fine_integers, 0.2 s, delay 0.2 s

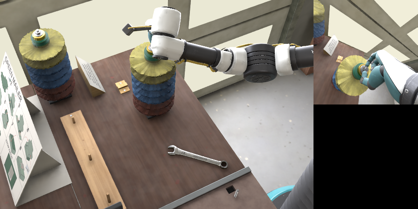R 477 -613 324, 0 0 -100, -26 -96 0, 8, tips 18 31 107, 18 63 109, 7 44 64, -9 41 57, -22 40 52. Base. Camera 865 201 1242, -26 -53 -81, -90 44 0
47657,-61284,32364,31135,-4181,41,756,1836,3062,10661,1777,6254,10888,672,4381,6377,-934,4057,5700,-2176,3982,5163,0,0,0

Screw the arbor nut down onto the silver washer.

47624,-61575,32391,30460,7684,-9,1225,1723,2770,10588,1679,6778,10784,672,4278,7227,-978,3989,6263,-2124,3965,5709,1,-3,2
